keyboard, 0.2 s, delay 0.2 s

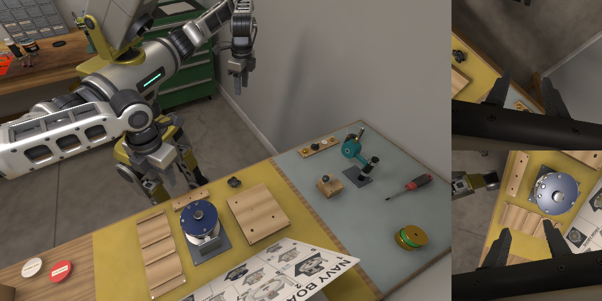R -178 443 308, 0 100 0, 87 0 -49, 50. L 37 443 698, 0 100 1, 48 -1 88, 46. Base. Camera 692, -3 75 66, 100 5 0

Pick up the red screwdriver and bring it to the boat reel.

B 0 0 7.2
